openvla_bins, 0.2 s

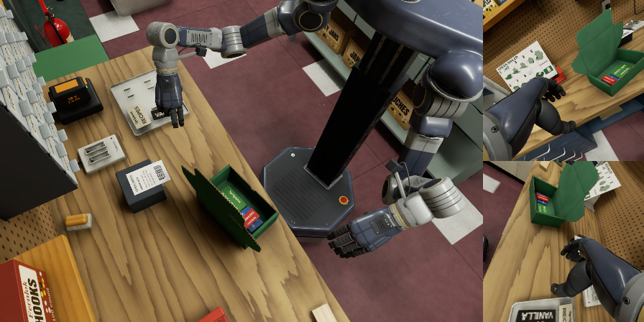R -199 -151 1062, -7 43 90, 13 90 -42, 66, tips 15 6 124, 24 87 125, 6 87 125, -10 40 66, -21 39 60. L 253 179 844, -28 39 88, 86 -30 41, 60, tips 15 -9 124, 21 -84 125, 4 -84 125, -13 -85 121, -28 -87 109. Base. Camera 1899, 5 -47 -88

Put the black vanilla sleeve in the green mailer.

106 102 140 131 118 107 176 128 128 128 128 128 128 128 128 128 128 128 128 128 128 128 128 128 128 128 128 128 159 128 128 128 128 128 128 128 128 128 128 128 128 128 128 128 128 128 128
